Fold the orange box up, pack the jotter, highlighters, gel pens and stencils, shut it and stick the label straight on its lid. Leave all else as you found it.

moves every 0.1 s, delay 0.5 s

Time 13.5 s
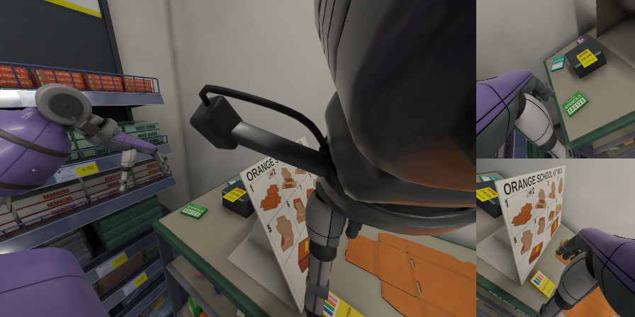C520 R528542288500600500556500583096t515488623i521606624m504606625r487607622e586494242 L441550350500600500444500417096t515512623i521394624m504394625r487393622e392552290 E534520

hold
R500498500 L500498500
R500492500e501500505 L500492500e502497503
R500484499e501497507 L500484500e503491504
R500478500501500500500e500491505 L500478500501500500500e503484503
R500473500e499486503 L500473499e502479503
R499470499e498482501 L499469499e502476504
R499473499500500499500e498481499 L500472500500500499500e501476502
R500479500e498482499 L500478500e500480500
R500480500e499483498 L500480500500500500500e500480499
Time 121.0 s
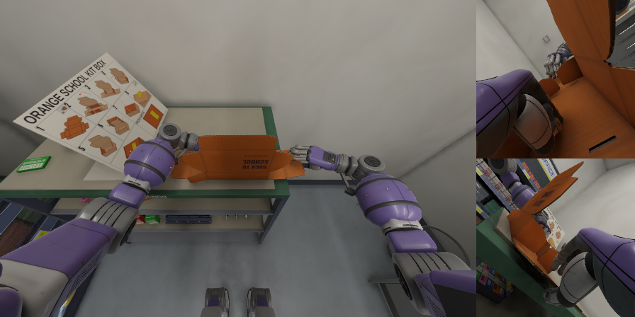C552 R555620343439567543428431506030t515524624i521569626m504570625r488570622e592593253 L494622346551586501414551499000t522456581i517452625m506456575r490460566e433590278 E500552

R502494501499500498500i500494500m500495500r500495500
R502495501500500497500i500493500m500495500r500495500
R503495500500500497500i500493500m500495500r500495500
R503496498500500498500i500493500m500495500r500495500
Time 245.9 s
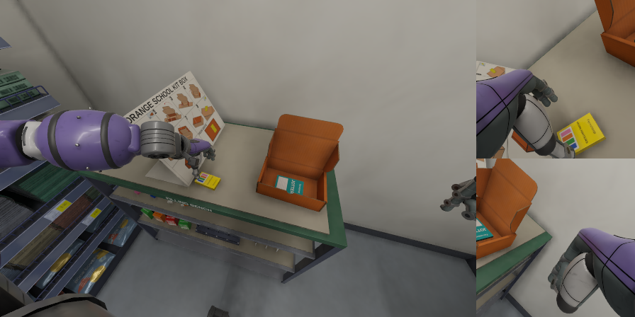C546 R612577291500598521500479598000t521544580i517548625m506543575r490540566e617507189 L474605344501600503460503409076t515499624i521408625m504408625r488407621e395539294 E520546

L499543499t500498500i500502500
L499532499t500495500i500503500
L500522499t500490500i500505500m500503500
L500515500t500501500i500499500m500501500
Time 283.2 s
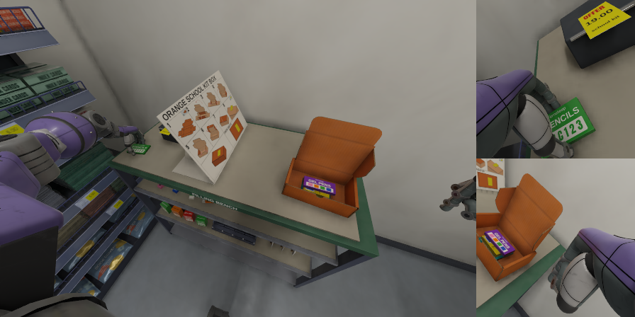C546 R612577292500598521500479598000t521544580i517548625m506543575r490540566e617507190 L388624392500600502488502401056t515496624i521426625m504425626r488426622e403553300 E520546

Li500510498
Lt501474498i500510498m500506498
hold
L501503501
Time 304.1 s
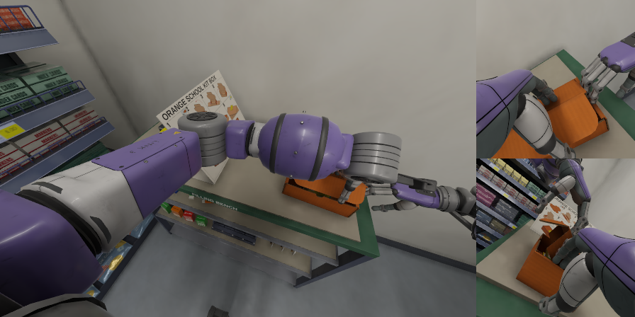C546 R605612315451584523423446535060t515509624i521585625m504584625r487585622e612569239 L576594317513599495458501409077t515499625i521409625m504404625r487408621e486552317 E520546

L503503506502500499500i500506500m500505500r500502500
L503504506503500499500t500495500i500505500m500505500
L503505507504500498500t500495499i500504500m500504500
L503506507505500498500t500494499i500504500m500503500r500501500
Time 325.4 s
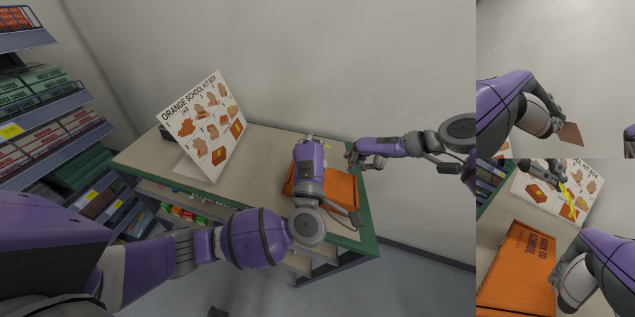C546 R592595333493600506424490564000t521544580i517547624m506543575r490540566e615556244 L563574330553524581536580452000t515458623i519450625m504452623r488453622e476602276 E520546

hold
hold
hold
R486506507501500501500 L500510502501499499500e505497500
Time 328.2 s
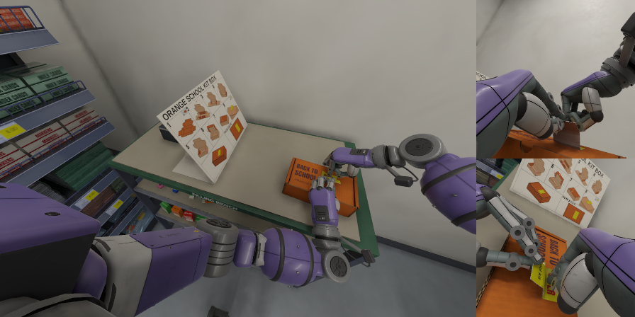C546 R581608337488599509425485564000t521544580i518544623m506543575r490540566e611564247 L575602326552516584546578457000t515459623i522450626m504452623r488453622e490595280 E520546

Ri498507502 L500499502t499513501i499487499m500490502r500487500
Ri498508502 Lt500511500i499494500m500494501
L501500500t501508501i499501501m500497501
L501500498
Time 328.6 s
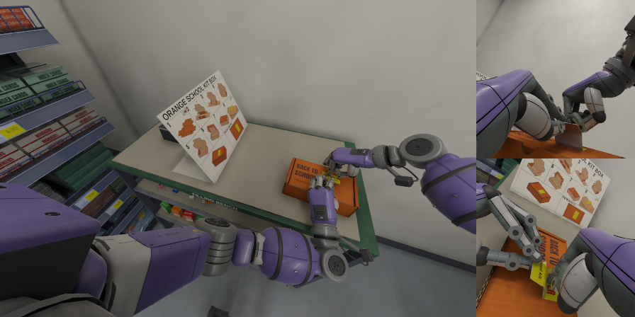C546 R581608337488599509425485564000t521544580i518545623m506543575r490540566e611564247 L574602326552516584546578457000t516463624i522451625m504449623r488451621e489596280 E520546

Ri498509503 L500500497t503505501
L500500496t504503501
Ri498510503 L499500496t504502501
R501513499i498512503 L499501495t504501501
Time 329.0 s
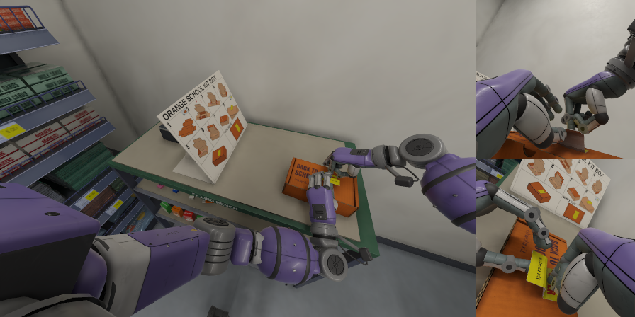C546 R581608337489599509425485564000t521544580i518545623m506543575r490540566e611564247 L573602326551516584546578457023t513473624i522434625m504437625r488436622e489596281 E520546

L499501495
Ri497512503 L499500495t504499500
L499499494500500499500t504497500
L498499492t503495500
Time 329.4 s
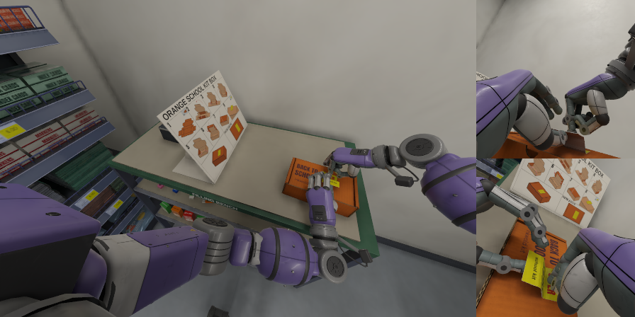C546 R581608337489599509425485564000t521544580i518545624m506543575r490540566e611564247 L573601325551516584546578457026t513476624i521436626m504435625r488435621e488596280 E520546

Ri497513503 L497501493t499495500
L497501494t498495500
Ri497513503 L496501494
L494499493500501501500
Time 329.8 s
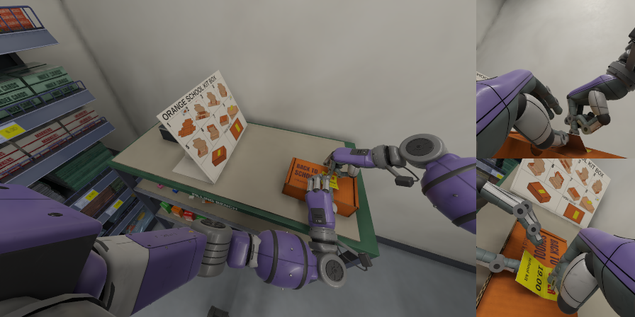C546 R581608337488599509424485564000t521544580i518545624m506543575r490540566e611564247 L571602323551516584546578457028t514479625i521436626m504435625r488435621e486597280 E520546

Ri497514503 L484490495498505507500
Ri497514503 L473478498497509514500e450500529
Ri497515503 L465472505496514520500e436492540
L461471512495517525500e429480545
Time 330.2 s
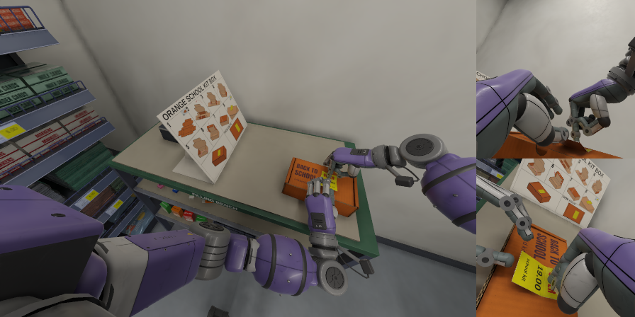C546 R582608337489599509425485564000t521544580i517546624m506543575r490540566e611564247 L570601320551516584546577457022t516473625i521436626m504435625r488435621e485598279 E520546

L460471517494519527500e427468545
L461471518494520527500e430456542
Ri497516503 L470477513495516521500
L485488506497508511500
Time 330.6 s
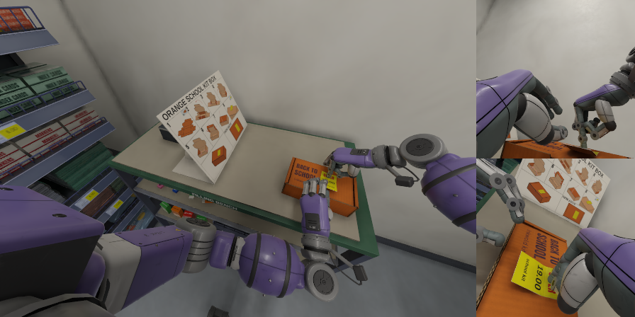C546 R582608337489599509425485564000t521544580i517547624m506543575r490540566e611564247 L562596317556526579531581451020t516471625i521436626m504435625r488435621e467598289 E520546

L497498502
L501501502500500500500
Ri497516503
hold
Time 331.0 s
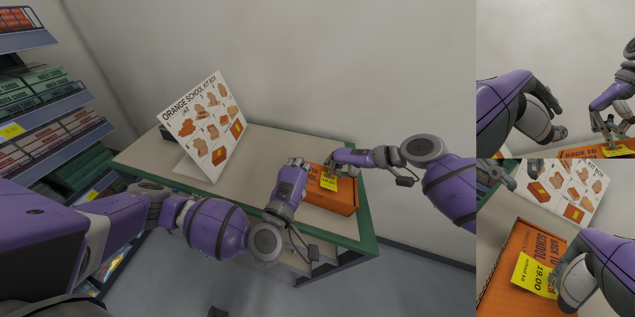C546 R582608337489599509425485564000t521544580i517547624m506543575r490540566e611564247 L548586322560551562490581442020t516471625i521436626m504435625r488435621e445587302 E520546

hold
hold
L502502503
hold
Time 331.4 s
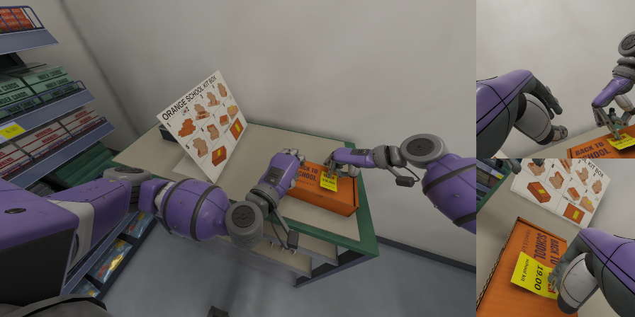C546 R582608337489599509425485564000t521544580i517547624m506543575r490540566e611564247 L543583323559558556478578442020t516471625i521436626m504435625r488435621e438581306 E520546

hold
hold
R500510500e500499500
R500509498i498510501
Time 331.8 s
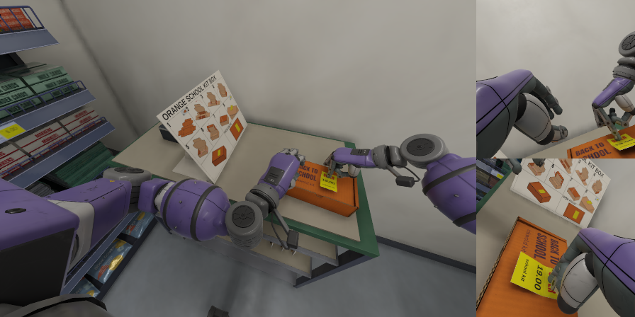C546 R582608337489599509424485564000t521544580i517547624m506543575r490540566e611564247 L543584323559558556479578442020t516471625i521436626m504435625r488435621e438581306 E520546

R497508496
R494509493i498508501
R490509488
R488509483
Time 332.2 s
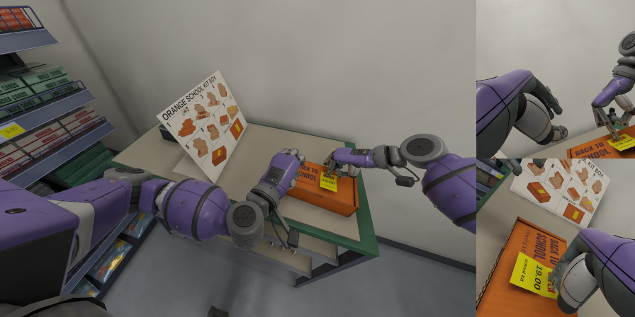C546 R581608337489599509425485564000t521544580i516552626m506543575r490540566e611564247 L544584323559558556479578442020t516471625i521436626m504435625r488435621e438581306 E520546

R487509481
R489509481i499505500
R491509482
R494508484i499503500
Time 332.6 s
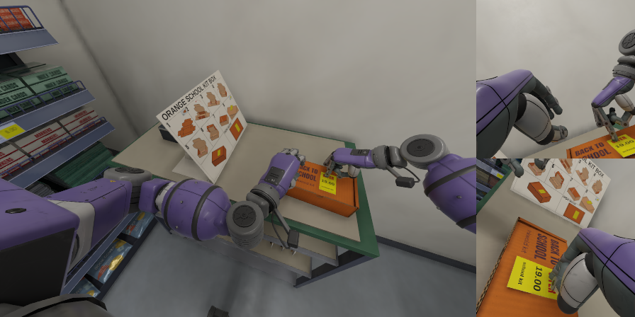C546 R581608336489599509425485564000t521544580i516554626m506543575r490540566e612563245 L544584323559558556479578442020t516471625i521436626m504435625r488435621e438581305 E520546

R501508487i500501500
R509507490i500499499
R512507498i500496499
R513507506i501493498
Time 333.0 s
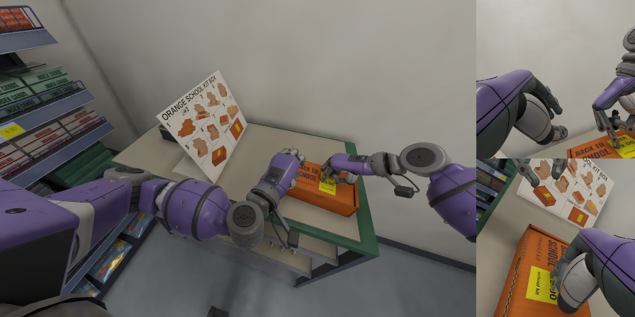C546 R576608330489599510425485564000t521544580i516558627m506543575r490540566e614563240 L544584323559558556479578442020t516471625i521436626m504435625r488435621e438581305 E520546

R512507514i501494498 L501501501
R513507518i501495498
R512507519i501495498
R511507519i500497498
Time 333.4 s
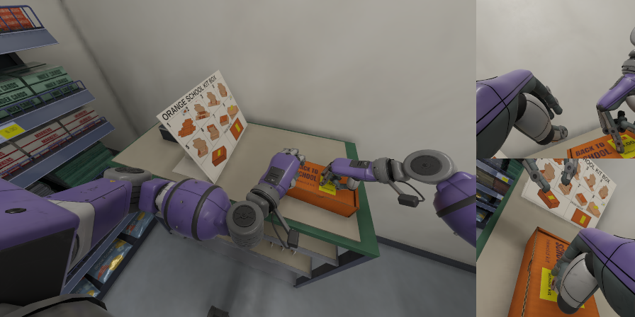C546 R577608325489599510425485564000t521544580i515562628m506543575r490540566e616563236 L544584323559558556479578442020t516471625i521436626m504435625r488435621e438581305 E520546

R510507520
R508507518i499501500
R502507515i499506501
R496506510i498508502
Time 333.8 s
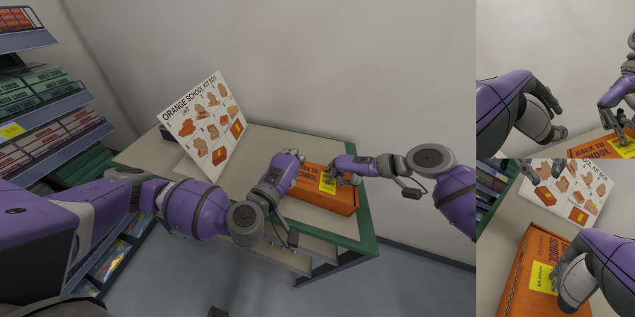C546 R581608331488599509424485564000t521544580i517550625m506543575r490540566e614563242 L544584323559558556479578442020t516471625i521436626m504435625r488435621e438581306 E520546

R495501505i498510503e500496504
R498492500500500499500i498511503
R508475490501503500500i498510503
R519459479502506501500i499504501
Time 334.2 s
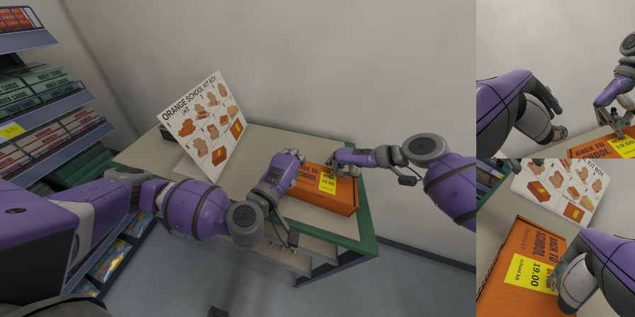C546 R583608338489599508424486564000t521543581i518543623m506543575r490540566e610563249 L544584323559558556479578442020t516471625i521436626m504435625r488435621e438581306 E520546

R531463465503510502500i500499500
R538475457503512503500
R541482454503514504500
R542482453504515504500
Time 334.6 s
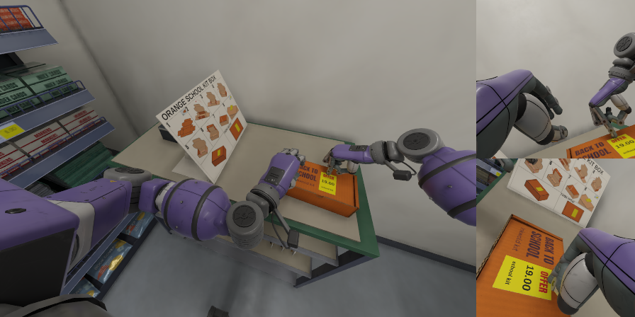C546 R582607339490599508424487564000t521544580i517547624m506543575r490540566e610562249 L544584323559558556479578442020t516471625i521436626m504435625r488435621e438581305 E520546

R539483456504514504500
R533486462503511503500
R520492478501507502500
R508498492
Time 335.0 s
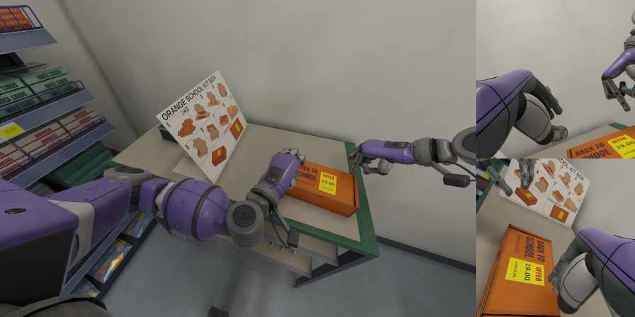C546 R593593327489598513433483572000t521544580i517548625m506543575r490540566e619556233 L544584323559558556479578442020t516471625i521436626m504435625r488435621e438581305 E520546

hold
hold
L484491512498500507500t499502500i500498500m500498500r500498500
L467482524496500514500t499508500i500492500m500493500r500492500e468464514
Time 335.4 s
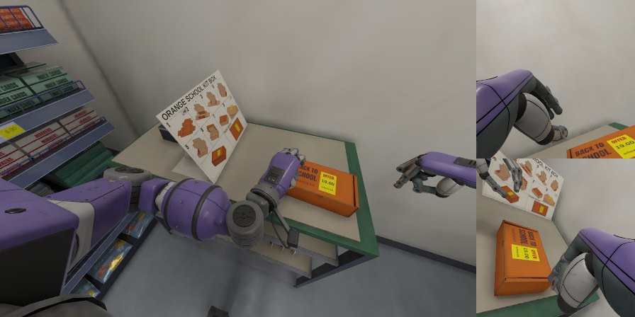C546 R610585308488597522451475583000t521544580i517548625m506543575r490540566e624544205 L544584323559558556479578442020t516471625i521436626m504435625r488435621e438581305 E520546

R499500500 L458477531496500517500t500513500i500487500m500487500r500488500e460452515
L459480529496500516500t500517500i500484500m500484500r500487500e462452509
L463480527496500515500t500514500i500487500m500487500r500487500e465455504
L469483522496500513500e472462500
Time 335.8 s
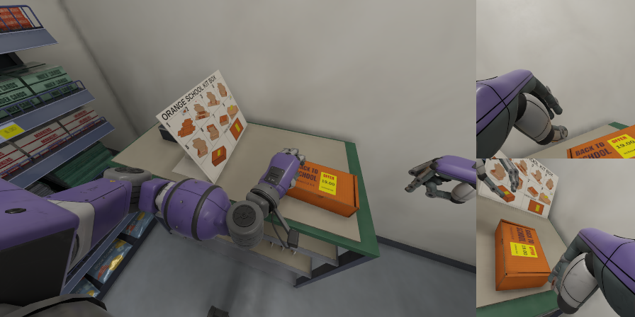C546 R611585307487597522452475584000t521544580i517548625m506543575r490540566e624544205 L543584323558559556478578441020t516471625i521436626m504435625r488435621e436579306 E520546

L481490514497499509500e484477499
L493497505
hold
hold
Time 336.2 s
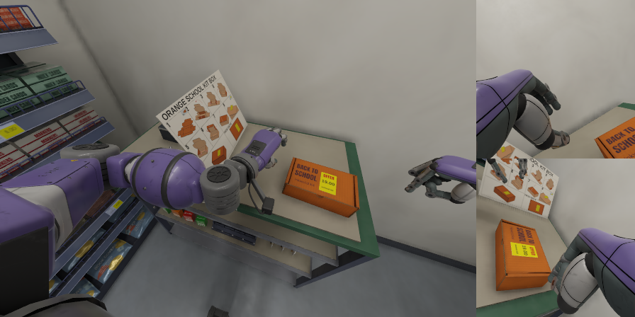C546 R611585307487597522452475584000t521544580i517548625m506543575r490540566e624544205 L528576334545572553463569438044t515482625i521424626m504424626r488424622e423564310 E520546

hold
hold
L500500499
L500500498
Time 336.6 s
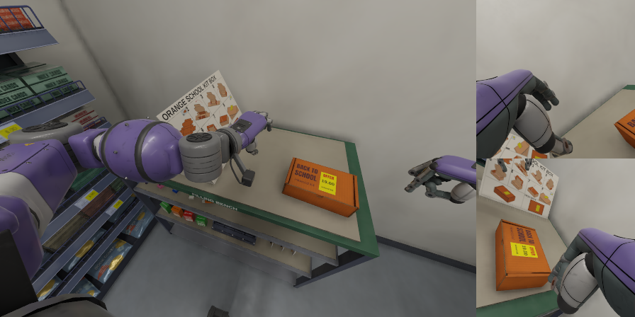C546 R611585308488597522452475584000t521544580i517548625m506543575r490540566e624544205 L519572341535579550455561435060t515491625i521416626m504416625r488416622e416554310 E520546

hold
hold
hold
hold
hold
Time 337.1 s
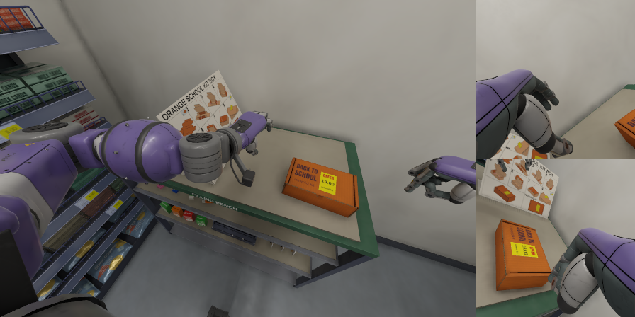C546 R611585308487597522452475584000t521544580i517548625m506543575r490540566e624544205 L519572340535579550455561435060t515491625i521416626m504416625r488416622e416554310 E520546

hold
hold
hold
hold
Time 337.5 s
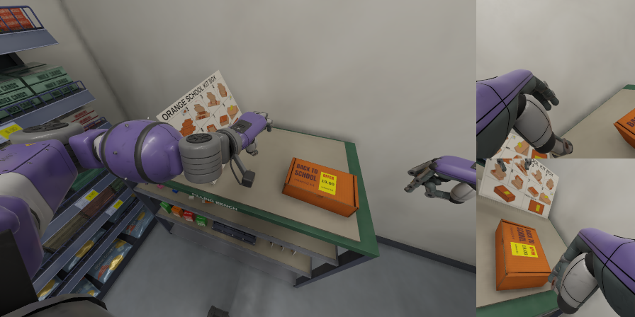C546 R611585308487597522452475584000t521544580i517548625m506543575r490540566e624544205 L519572340535579550455561435060t515491625i521416626m504416625r488416622e416554310 E520546

hold
hold
hold
hold
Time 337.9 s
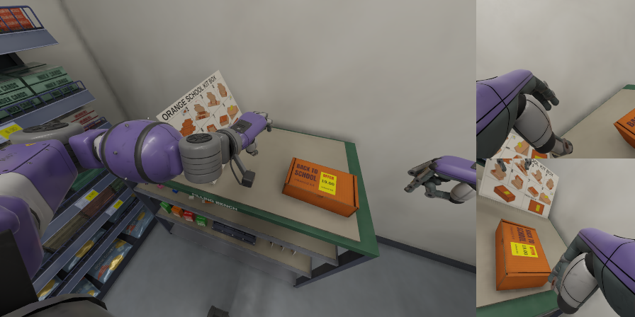C546 R611585308487597522452475584000t521544580i517548625m506543575r490540566e624544205 L519572340535579550455561435060t515491625i521416626m504416625r488416622e416554310 E520546

done
